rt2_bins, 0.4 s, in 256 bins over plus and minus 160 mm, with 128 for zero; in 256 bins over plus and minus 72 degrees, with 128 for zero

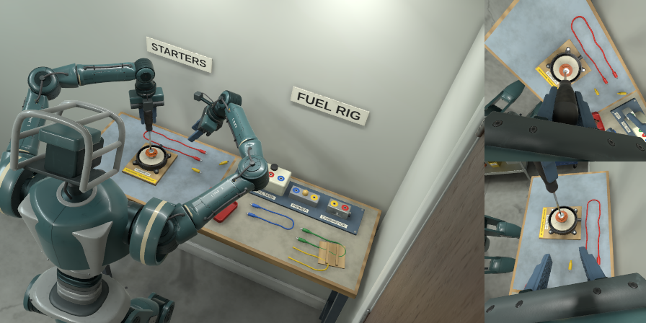R 529 -122 194, -10 56 -82, 99 17 0, 49. L 499 38 223, -1 -1 -100, 55 -83 0, 29. Base. Camera -611 -584 1387, 66 16 -73, 32 -94 9

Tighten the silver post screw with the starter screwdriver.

0 128 128 128 128 128 128 141 128 128 122 128 128 159 254 128 128 128
